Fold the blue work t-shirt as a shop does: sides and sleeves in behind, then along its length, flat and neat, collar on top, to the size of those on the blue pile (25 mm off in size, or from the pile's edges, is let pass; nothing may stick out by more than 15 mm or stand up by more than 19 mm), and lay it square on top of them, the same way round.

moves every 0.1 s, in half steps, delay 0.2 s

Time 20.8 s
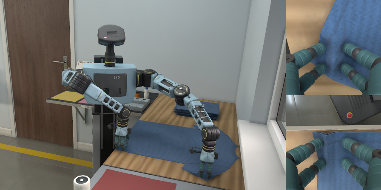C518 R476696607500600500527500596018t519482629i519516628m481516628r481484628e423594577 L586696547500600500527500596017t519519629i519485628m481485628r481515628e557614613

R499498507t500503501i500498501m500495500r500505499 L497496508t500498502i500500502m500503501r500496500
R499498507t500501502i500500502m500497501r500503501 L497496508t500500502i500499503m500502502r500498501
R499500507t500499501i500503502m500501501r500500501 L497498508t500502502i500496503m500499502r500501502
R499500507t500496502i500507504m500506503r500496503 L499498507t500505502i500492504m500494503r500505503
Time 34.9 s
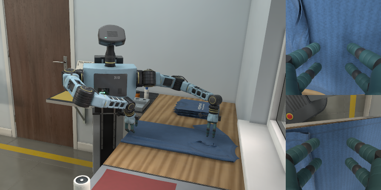C518 R488685651512588545524453585039t519472631i519528631m481527631r481472631e426613579 L613687645495598483526518595039t519528631i519473631m481472631r481528631e559621705

hold
L496498496502500499500
L492496488504500498500
L488494477508500498500
L485494465510500497500
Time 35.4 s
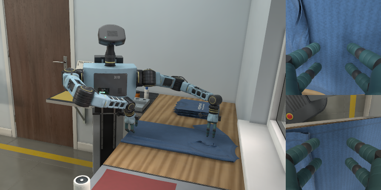C518 R488685651512588545524453585039t519472631i519528631m481527631r481472631e426613579 L613687645495598483526518595039t519528631i519472631m481472631r481528631e559622705

L483494457513500495500
L480496452515500495500
L481500454516500496500
L483504457516500496500
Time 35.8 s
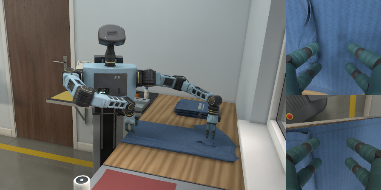C518 R488685651512588545524453585039t519472631i519528631m481527631r481472631e427613579 L611686640497599488527512596039t519528631i519472631m481472631r481528631e562620702

L486508464516500496500
L487510471518500495500
L488514477517500494500
L488518481515500495500
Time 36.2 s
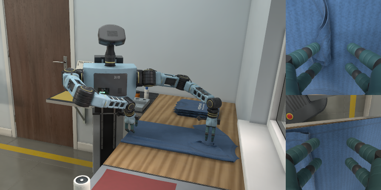C518 R488685651512588545524453585039t519472631i519528631m481527631r481472631e427613579 L609687633499600498527502596039t519528631i519472631m481472631r481528631e567617696

L492522488515500495500
L495522494513500495500
L496516497510500497500
L497512499506500499500
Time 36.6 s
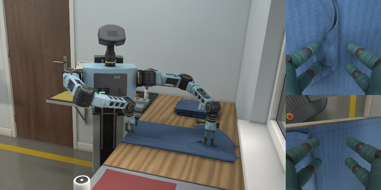C518 R488685651512588545524453585039t519472631i519528631m481527631r481472631e427612579 L607690629502600508527492596039t519528631i519472631m481472631r481528631e571614690

hold
hold
hold
hold
